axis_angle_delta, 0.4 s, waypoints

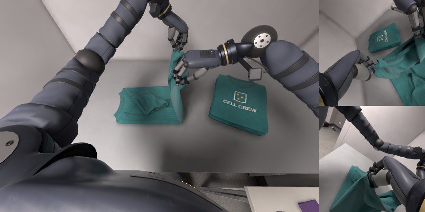R 424 35 293, -8 37 -93, -20 91 38, 0, tips 17 48 121, 24 57 126, 4 55 125, -13 49 121, -27 52 110. L 617 97 292, 0 0 -100, -29 96 0, 0, tips 18 -47 121, 20 -59 126, 4 -55 124, -13 -50 121, -27 -52 109. Base. Head 17 57. Camera 117 20 602, 52 16 -84, 29 -96 0

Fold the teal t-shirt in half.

right position: -0.6 2.1 -0.1; rotation: -0.98 -0.17 0.05 0.8; thumb: 0.3 2.7 -1.7; index: -0.5 -2.5 -1.2; middle: 0.1 -1.0 -0.5; ring: 0.0 0.0 0.0; little: 0.0 0.1 0.0
left position: -0.7 2.1 0.0; rotation: -0.89 -0.27 -0.37 1.4; thumb: 0.2 -2.7 -1.7; index: 0.0 2.4 -1.1; middle: 0.1 0.9 -0.5; ring: 0.0 0.0 0.0; little: 0.0 0.0 0.0
base: 0.0 0.0 0.0
head: -0.1 0.0
